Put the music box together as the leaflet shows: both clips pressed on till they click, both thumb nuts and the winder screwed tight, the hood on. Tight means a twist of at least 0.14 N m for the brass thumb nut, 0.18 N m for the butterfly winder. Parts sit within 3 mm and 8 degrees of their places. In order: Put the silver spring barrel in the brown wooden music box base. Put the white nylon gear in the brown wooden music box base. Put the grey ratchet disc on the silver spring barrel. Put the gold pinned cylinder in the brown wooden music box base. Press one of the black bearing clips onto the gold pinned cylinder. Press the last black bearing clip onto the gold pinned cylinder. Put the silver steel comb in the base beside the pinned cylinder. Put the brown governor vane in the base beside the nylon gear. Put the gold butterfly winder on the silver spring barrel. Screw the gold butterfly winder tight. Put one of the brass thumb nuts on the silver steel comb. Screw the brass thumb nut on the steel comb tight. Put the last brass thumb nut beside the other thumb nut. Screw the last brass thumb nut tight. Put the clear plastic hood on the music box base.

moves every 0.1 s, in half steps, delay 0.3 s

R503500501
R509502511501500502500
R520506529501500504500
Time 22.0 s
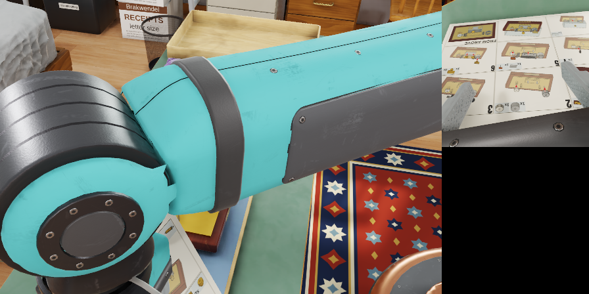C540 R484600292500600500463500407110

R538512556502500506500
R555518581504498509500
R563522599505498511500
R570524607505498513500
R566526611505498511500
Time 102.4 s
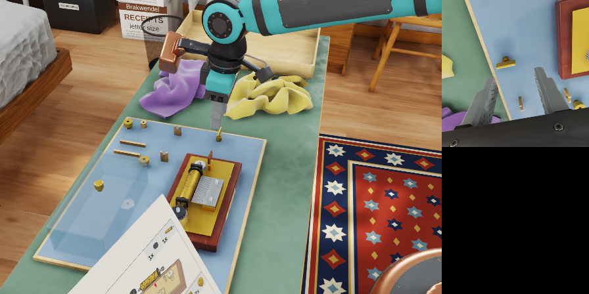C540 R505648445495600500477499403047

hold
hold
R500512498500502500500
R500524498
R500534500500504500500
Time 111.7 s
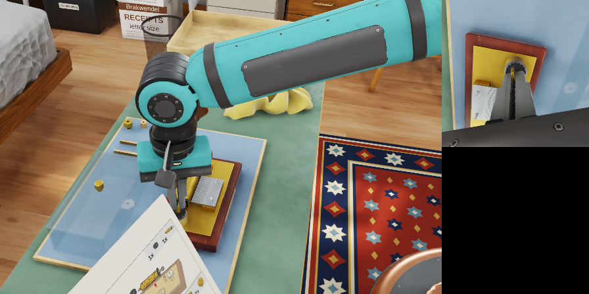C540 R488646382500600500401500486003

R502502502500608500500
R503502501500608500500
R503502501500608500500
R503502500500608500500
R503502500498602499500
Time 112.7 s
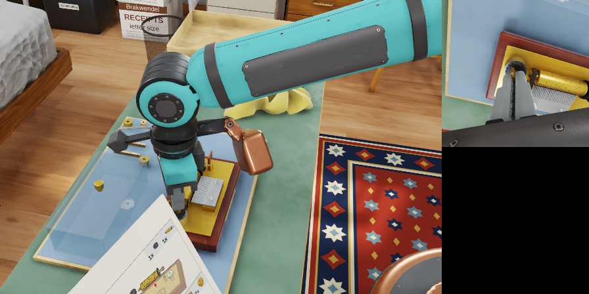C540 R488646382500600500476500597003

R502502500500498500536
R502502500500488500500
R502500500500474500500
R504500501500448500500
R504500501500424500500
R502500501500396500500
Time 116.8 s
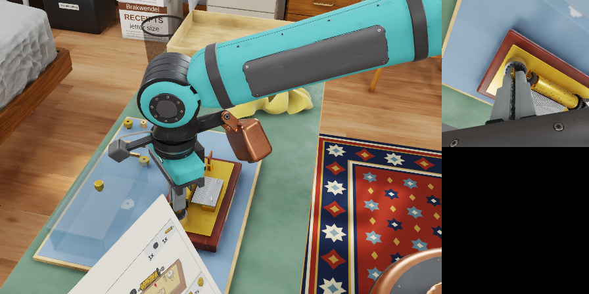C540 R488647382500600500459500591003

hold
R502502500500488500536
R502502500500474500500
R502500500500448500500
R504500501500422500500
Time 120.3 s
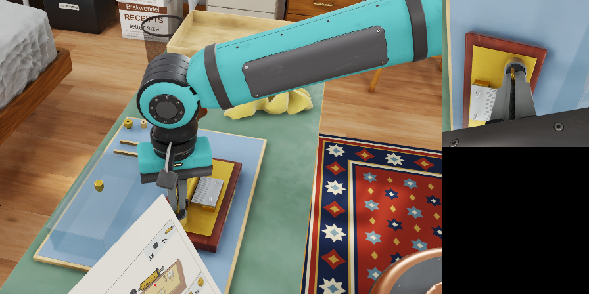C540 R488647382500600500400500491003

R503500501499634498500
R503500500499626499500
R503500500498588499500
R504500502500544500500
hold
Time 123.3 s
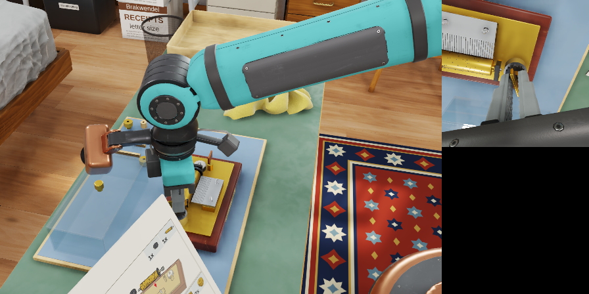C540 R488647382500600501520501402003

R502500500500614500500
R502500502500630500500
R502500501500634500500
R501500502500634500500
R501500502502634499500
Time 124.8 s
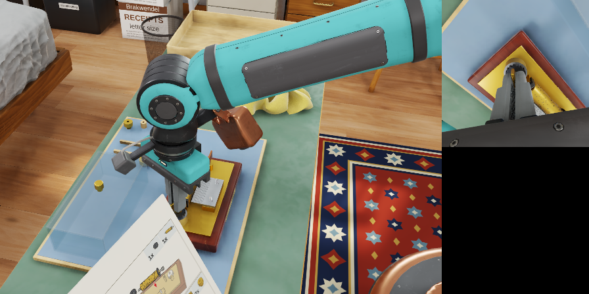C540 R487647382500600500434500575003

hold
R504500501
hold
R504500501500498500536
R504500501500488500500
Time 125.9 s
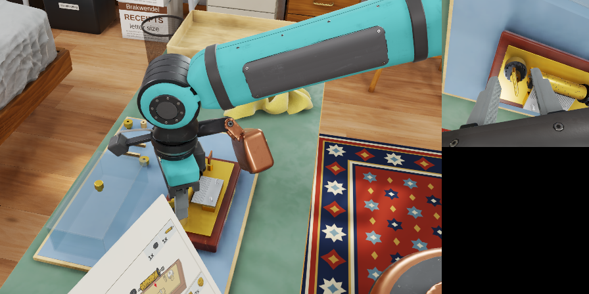C540 R488647382500600500464500593039

R503502500500368500500
R503500501500366500500
R502500501500366500500
R502500502500366500500
R502502500500366502500
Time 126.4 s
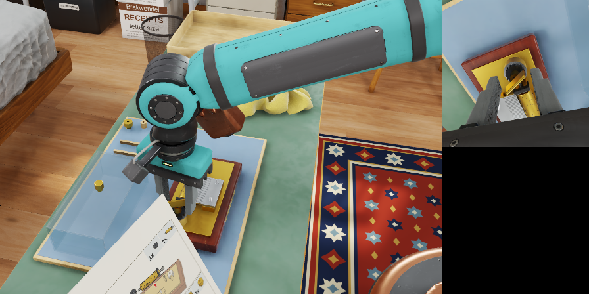C540 R488647382500600500404500529039

R503500499499366502500
R503500499499366502500
R501500501500366500500
R501500502500370500500
R503500501501388502500
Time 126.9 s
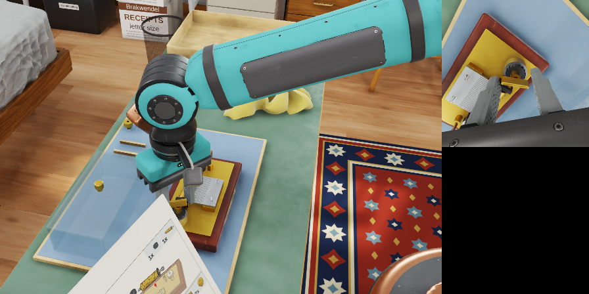C540 R488647382501600500427500432039

R504500501498412502461
R504500502498444502500
R502500502498476500500
R500500500500516500500
R502500500500550500500
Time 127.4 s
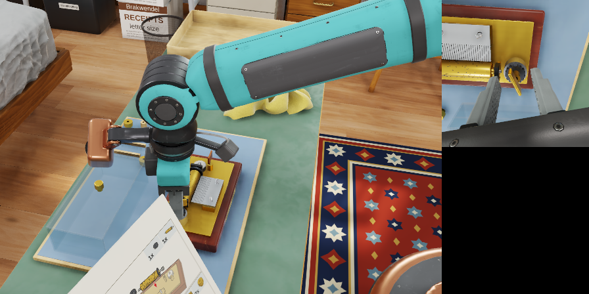C540 R488647382500600501510501401035

R502500500500588500500
R502500500500616500500
R502500502500630500500
R500500502500634500500
R501500502500634500500
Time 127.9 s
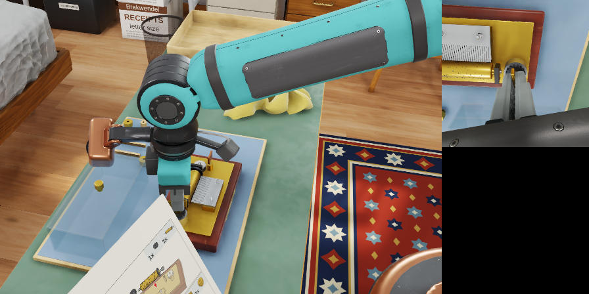C540 R488647382500600500487500401003

R501500502502634499500
R502500501501634498500
R502500501501634498500
R501500502500634500500
R502500502500634500500
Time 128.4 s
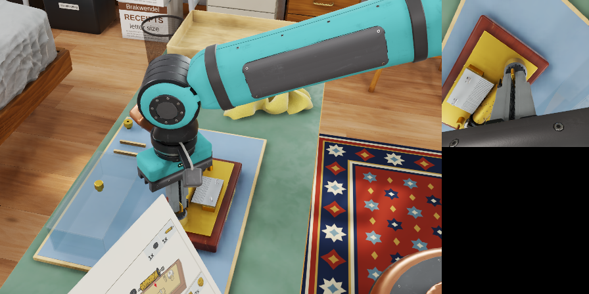C540 R488647382500600500408500461003

R502500502500634500500
R503500501500634500500
R504500502499634498500
R504502502499628499500
R503500502498588499500
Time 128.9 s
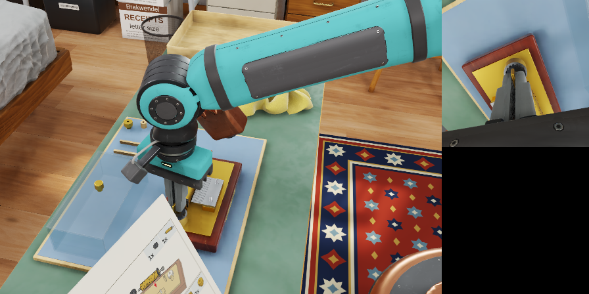C540 R487647382500600500414500551003

R504500502500544500500
hold
hold
hold
R504500501500488500536
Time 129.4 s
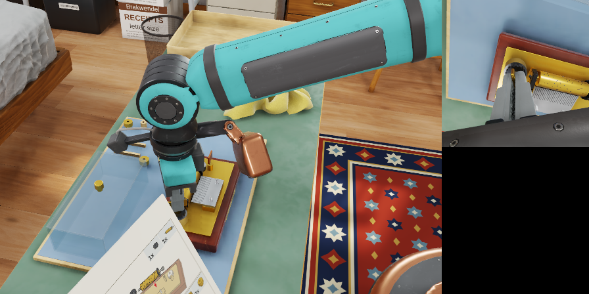C540 R487647382500600500477500597003

R504500501500472500500
R504500501500446500500
R502502501500422500500
R502502501500396500500
R502502501500380500500
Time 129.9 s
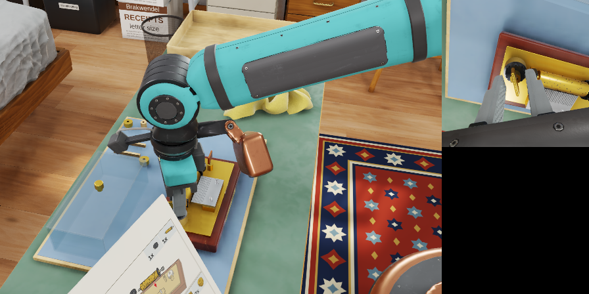C540 R488647382500600500472500596037

R502500501500370500500
R503500500500366500500
R503500501500366500500
R502500501500366500500
R502500500500366502500
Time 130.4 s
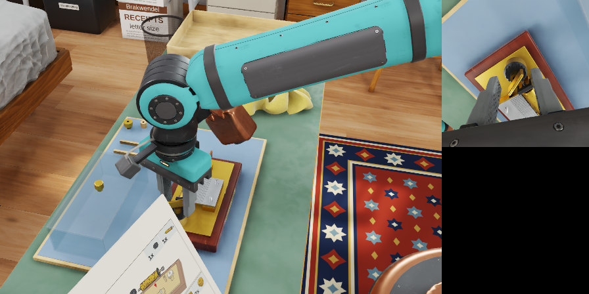C540 R488647382500600500413501549039

R502500500500366502500
R502500501499366502500
R502500501500366500500
R501500501500366500500
R503500500498370501500
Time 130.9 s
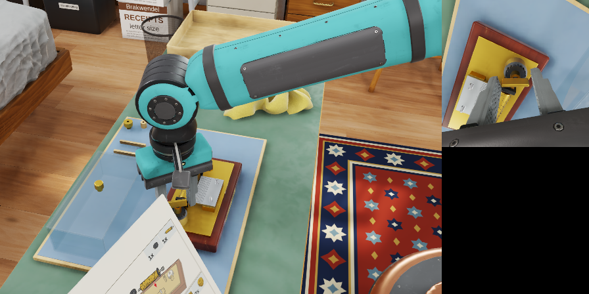C540 R488647382501600500414501449039

R503500501498388501500
R502502502498412502461
R502502502500444502500
R502500500500476500500
R502500500500516500500
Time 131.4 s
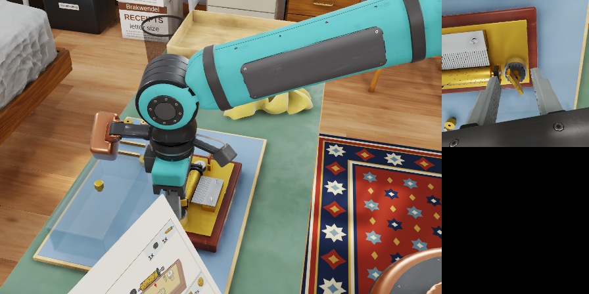C540 R488647382501600500497500400039

R502500500500550500500
R502500500500580500500
R502500500500598500500
R502502502500608500500
R502502502500610500500
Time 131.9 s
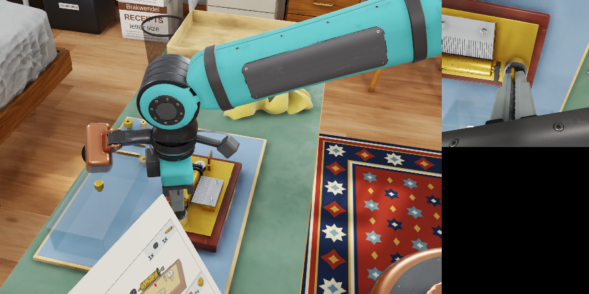C540 R488647382500600500510500400003

R503502501500612500500
R503502501500612500500
R503502500502612499500
R502502501501608498500
R502500501501598498500
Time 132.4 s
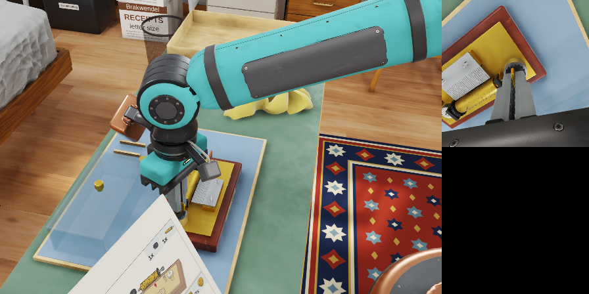C540 R488647382500600500435500424003

R502500501500584500500
R502500500500566500500
R502500500500550500500
R502500502500536500500
R502500502500524500500
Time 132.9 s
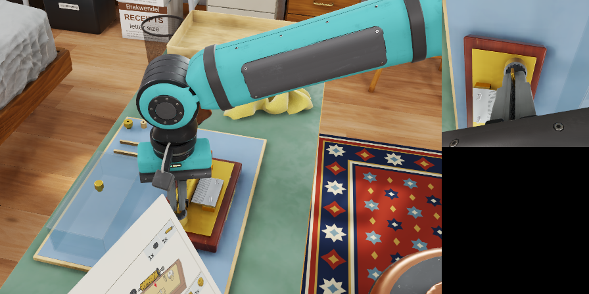C540 R488647382500600500400500493003

R502500502500514500500
hold
hold
hold
R502500502500502500510
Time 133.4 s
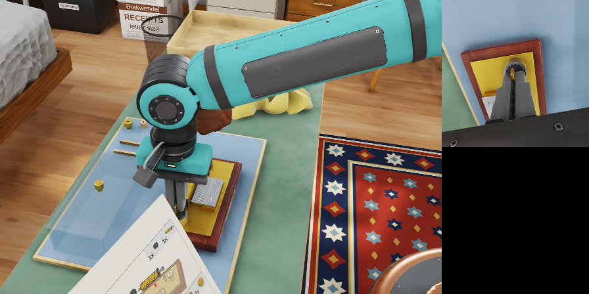C540 R488647382500600500402500520003

hold
hold
hold
R502496500
R502484500
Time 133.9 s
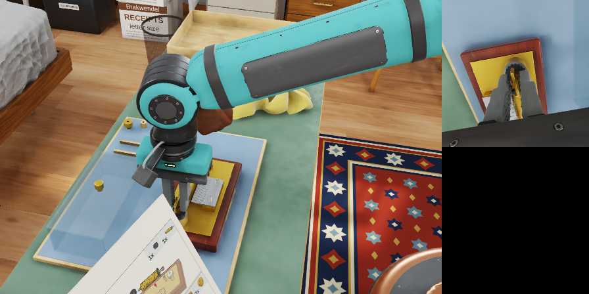C540 R488647382500600500402500521013

R497468513500496500500
R485454536500486500500
R471454565500474500510
R459466589500464500500
R452484606500458500512
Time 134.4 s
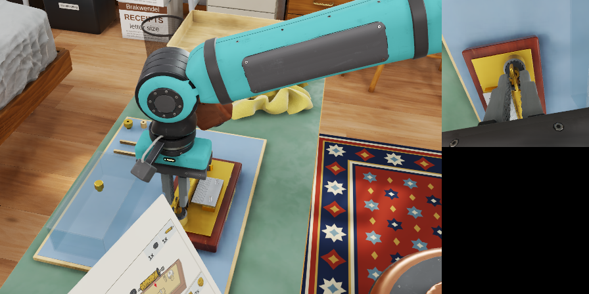C540 R487644383500600500402500520013

R450498610500454500500
R449512612500454500504
R451526611502454502500
R453544606502458502500
R457562595502462502500
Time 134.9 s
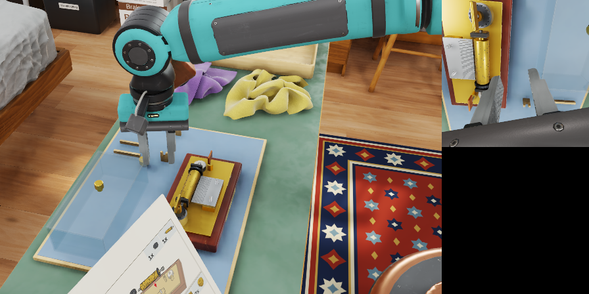C540 R477638403501600499400501490037

R467570572502470501500
R480568544502482501500
R493550519
hold
hold
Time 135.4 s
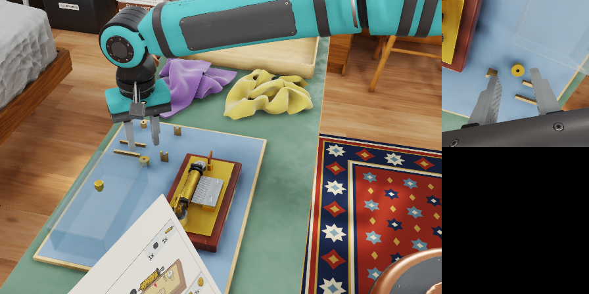C540 R467650424501600500408501461037

R502502501500500500500
hold
hold
R501510498
R501520498499500502500
R499532497
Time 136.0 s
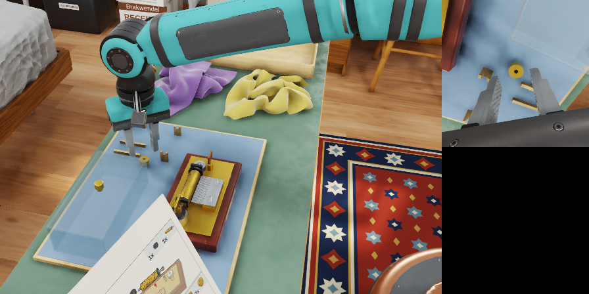C540 R467654426501600500408501460037

R500534500
R501530498
R503522499
hold
R502504501
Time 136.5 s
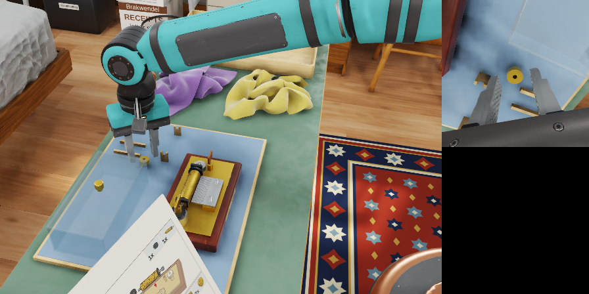C540 R466659426500600500408500460037

hold
R502500501500498500477
hold
hold
hold
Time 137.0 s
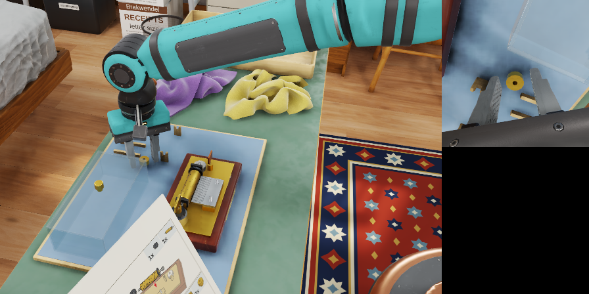C540 R467661425500600500408500460037

hold
R503500499500500500492
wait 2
R502486501
R503468497500498500500
R516438485500488500500
R532416468500476500500
R546418455500464500500
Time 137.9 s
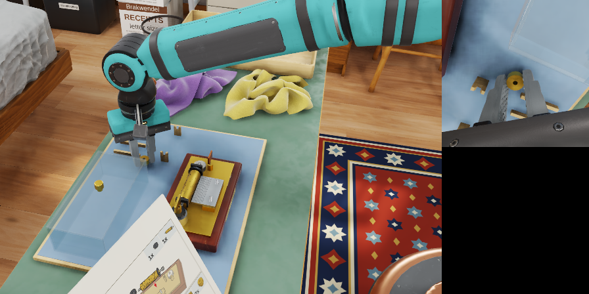C540 R467660425500600500409500459020

R555432448500456500500
R555456444500454500500
R556466444500454500500
R557476443498454499500
R556482443497452500500
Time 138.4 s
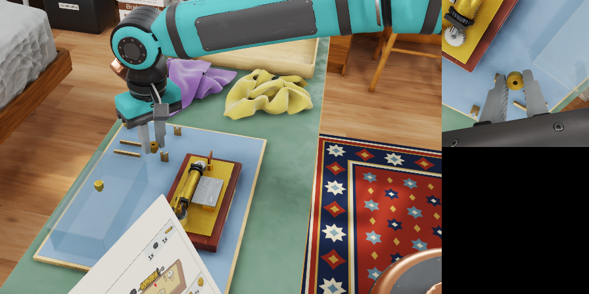C540 R475645417500600500421500439020

R558490442497452500500
R558494445500454500500
R558498443500454500500
R558504444500454500500
R556510445498454501500
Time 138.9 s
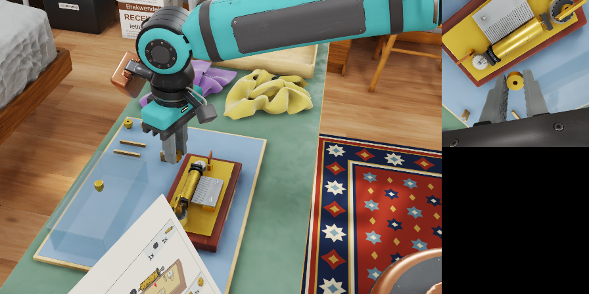C540 R488640403500600500451500413020

R553518448498456501500
R544526458500466500500
R530532470500476500500
R518524485
hold
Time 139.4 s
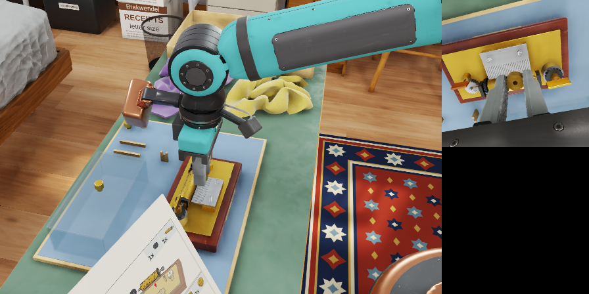C540 R499642393500600500481500402020

hold
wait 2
R502504502500498500500
R504508502
R504510502
R504510502
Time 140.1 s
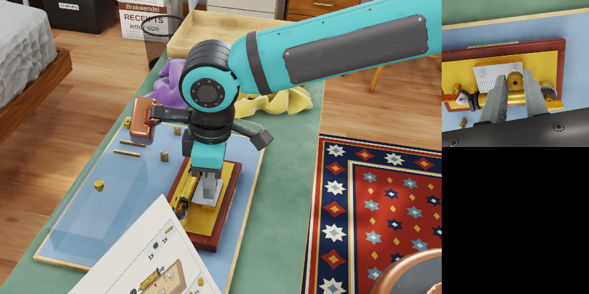C540 R502645390500600500488500401020

R502508500
R502508500
R502510500
R502510500
R502510500
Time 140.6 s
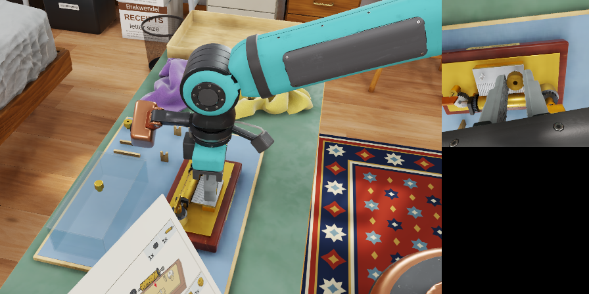C540 R502647390500600500489500401020

R502508500
R502506500
hold
hold
R502504500500516500490
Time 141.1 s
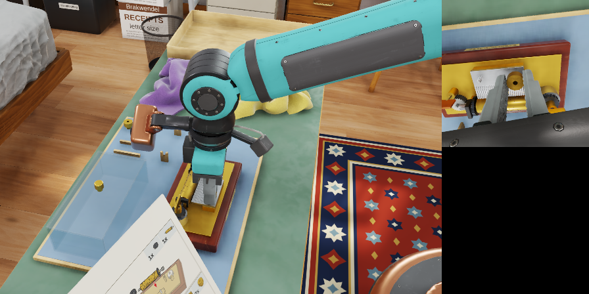C540 R502649390500600500489500401020

R502502500500536500500
R502502500500570500500
R502502500500600500500
R502502499500618500500
R503502501500624500500
R503502500500626500500
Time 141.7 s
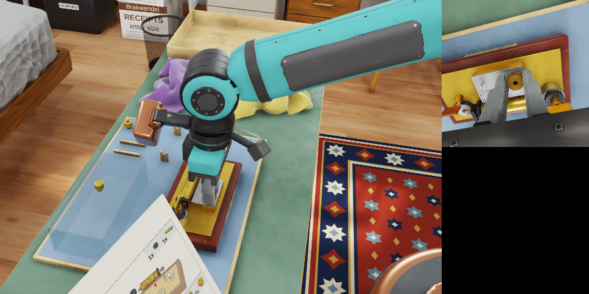C540 R502649390500600500470500405020

R503502500500626500500
R503502499500626500500
R502502501500626500500
R502502500500626500500
R502502500500626500500
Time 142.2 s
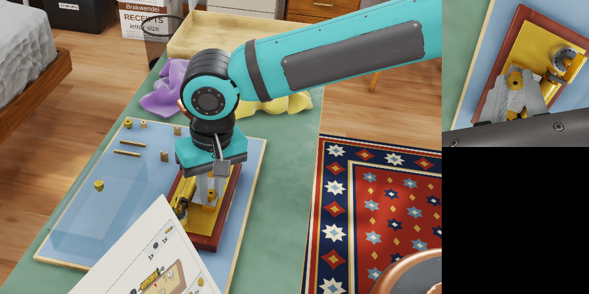C540 R502649390500600500405500469020

R502502499500626500500
R502502499500626500500
R500502500500626500500
R502502501500618500500
R502502501500582500500
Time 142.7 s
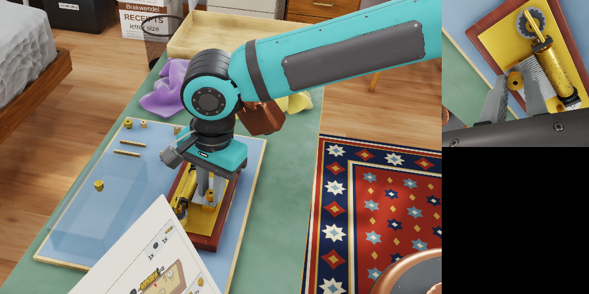C540 R502649390500600500428500569020

R502502501500542500500
hold
hold
hold
R502502500500488500510
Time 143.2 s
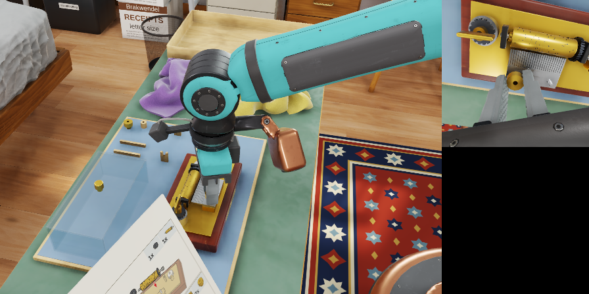C540 R502649390500600500485500599020

R502502500500470500509
R502502500500434500500
R502500500500400500500
R502500501500376500500
R502500501500368500500
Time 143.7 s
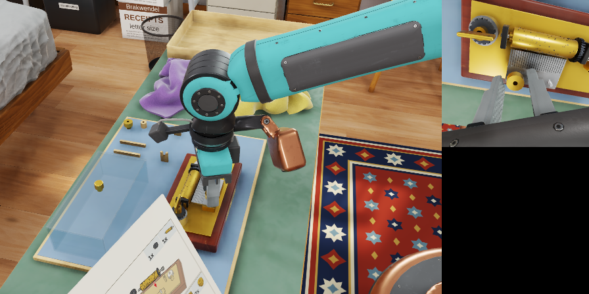C540 R502649390500600500479500598029

R503500500500366500500
R502500499500366500500
R502500499501366502500
R502502499501368502500
R502500500500368502500
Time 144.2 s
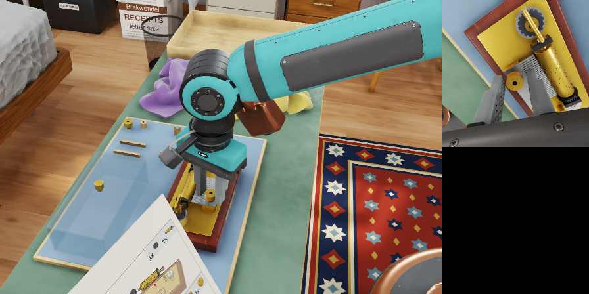C540 R502649390500600500407500536029

R502500500500368500500
R502500501500368500500
R502502501499368502500
R503500500499368501500
R503500501498366501500
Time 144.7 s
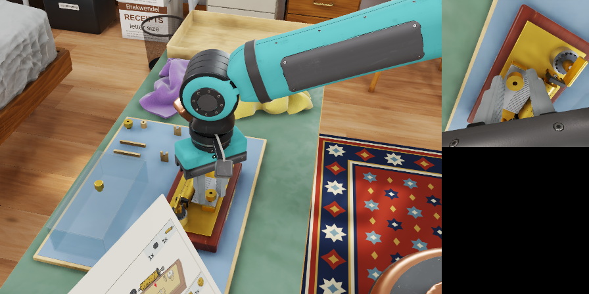C540 R502649390500600500416500446029

R503500501500366500500
R502502502500366500500
R502500500500368500500
R502500500498368500500
R502500501497368501500
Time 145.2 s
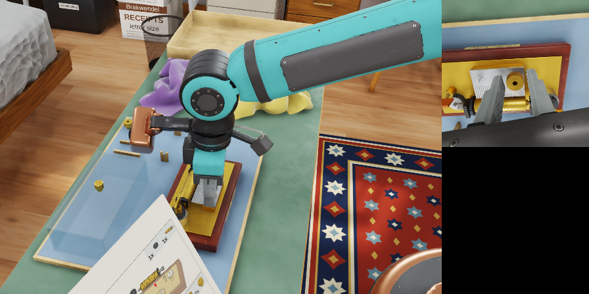C540 R502649390501600500513500401029

R502502501497368500500
R501502502500368500500
R502500499500368500500
R502500499500366500500
R502500500500366500500
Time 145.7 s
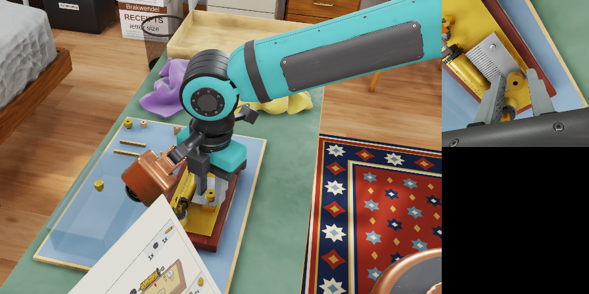C540 R502649390500600500587500451029

R502502502500368500500
R502502501501372498500
R502500501501390498500
R501500498500414500500
R503500500500450500500
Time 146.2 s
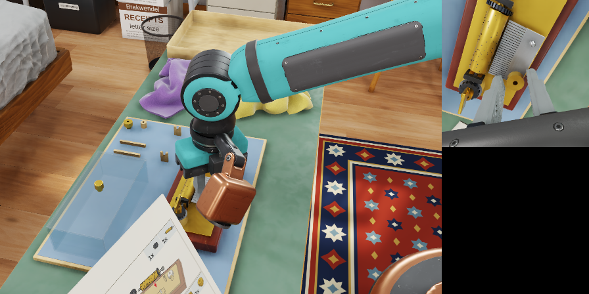C540 R502649390499600500587500550029

hold
hold
hold
R500500500500498500483
hold
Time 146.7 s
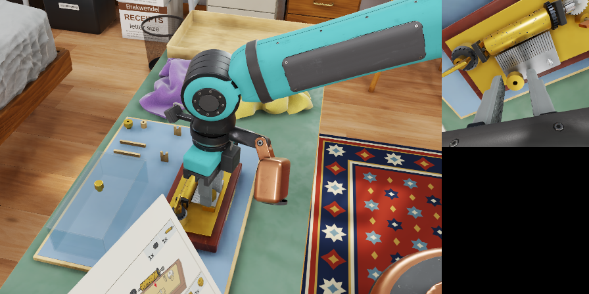C540 R502649390500600500544500590029

R500502500500512500500
R503502501500534500500
R503502501500570500500
R503502501500600500500
R503502500500620500490
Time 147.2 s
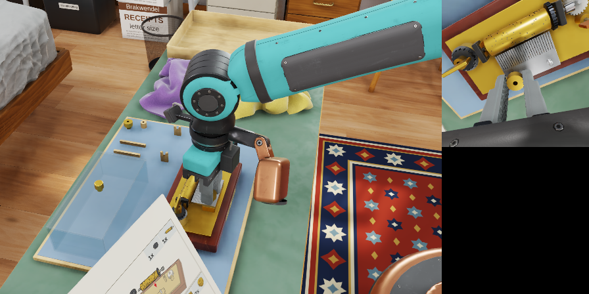C540 R502649390500600500547500588019

R503502500500626500500
R502502501500628500500
R502502501500628500500
R502502500500628502500
R502502500500628502500
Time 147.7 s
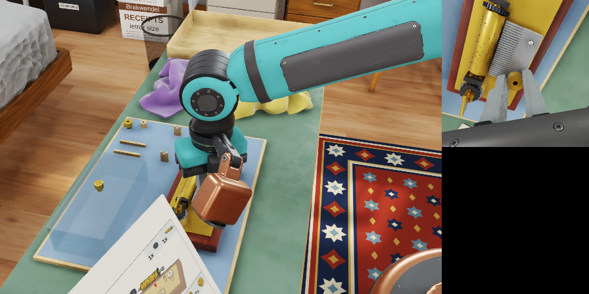C540 R502649390501600500596499527019

R502502500500628502500
R502502499500628500500
R503502500500628500500
R501502501501628501500
R502502501502628501500
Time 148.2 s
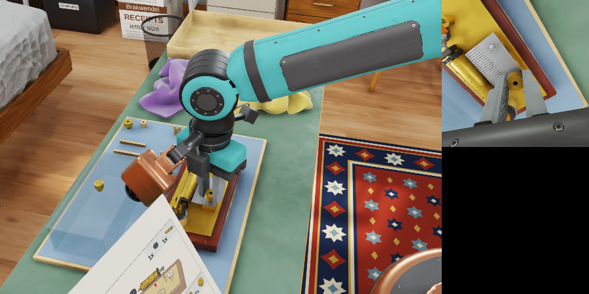C540 R502649390501600500575499434019

R502502501502628501500
R502502500502628500500
R502502500502626500500
R502502500500626500500
R502502499500628500500
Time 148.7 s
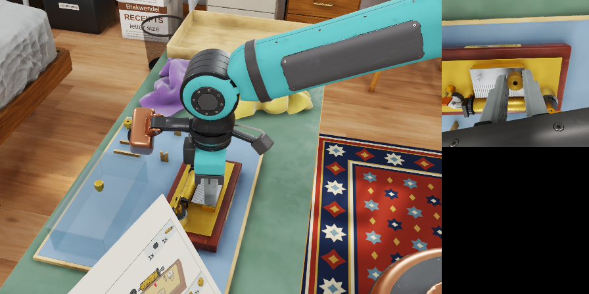C540 R502649390500600499486499401019

R501502502500628500500
R501502501500628500500
R502502501500628500500
R502502501501628498500
R502502500500628498500
